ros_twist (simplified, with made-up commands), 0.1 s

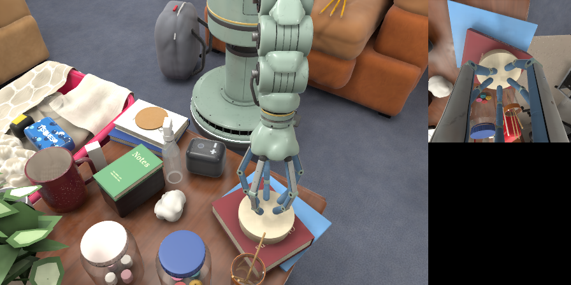R 703 -140 107, 27 -5 -96, 94 -19 27, 35, tips 0 -19 191, 27 -9 191, 14 20 191, -17 23 191, -21 -7 191. Camera 1075 -323 734, -66 12 -74, 18 98 0

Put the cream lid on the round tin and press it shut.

twist: {linear: {x: -0.001, y: -0.002, z: -0.007}, angular: {x: -0.01, y: -0.06, z: -0.02}}
gripper: {position: 0.027}
thumb: {thumb_x: 0.000, thumb_y: 0.017, thumb_z: 0.000}
index: {index_x: -0.012, index_y: 0.004, index_z: 0.000}
middle: {middle_x: -0.009, middle_y: -0.013, middle_z: 0.000}
ring: {ring_x: 0.007, ring_y: -0.009, ring_z: 0.000}
little: {little_x: 0.016, little_y: 0.005, little_z: 0.000}
